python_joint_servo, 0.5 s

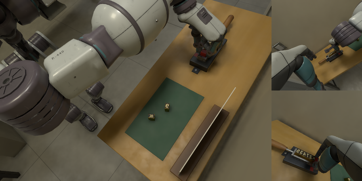R joints 135 -10 -93 82 61 -91 97, 708 359 68, 3 0 -100, 100 -8 3, 6, tips 21 40 153, 24 76 155, 9 56 79. L joints 86 108 -26 120 100 -71 22, 538 527 253, 0 0 -100, -100 0 0, 119, tips 21 14 152, 30 -128 154, 6 -130 154. Torso joints 288. Camera 851 -45 582, -41 26 -87, 76 62 -18
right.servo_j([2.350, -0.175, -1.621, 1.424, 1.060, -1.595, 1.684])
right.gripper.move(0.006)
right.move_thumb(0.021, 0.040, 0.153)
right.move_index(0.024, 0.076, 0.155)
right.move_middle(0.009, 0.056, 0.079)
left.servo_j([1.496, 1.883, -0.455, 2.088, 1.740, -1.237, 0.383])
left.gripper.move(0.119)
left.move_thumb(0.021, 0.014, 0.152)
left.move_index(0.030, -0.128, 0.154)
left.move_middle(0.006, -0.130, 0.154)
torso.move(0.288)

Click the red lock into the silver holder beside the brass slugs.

right.servo_j([2.351, -0.174, -1.620, 1.424, 1.061, -1.596, 1.684])
right.gripper.move(0.001)
right.move_thumb(0.022, 0.045, 0.151)
right.move_index(0.025, 0.069, 0.154)
right.move_middle(0.009, 0.055, 0.082)
left.move_index(0.030, -0.129, 0.154)
